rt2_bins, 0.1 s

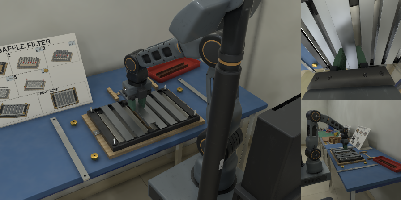R 404 88 72, 5 0 -100, -9 -100 -1, 29. Base. Camera -436 638 766, 67 -49 -56, -59 -81 1

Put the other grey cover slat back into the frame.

0 128 128 122 128 128 128 251 128 128 128
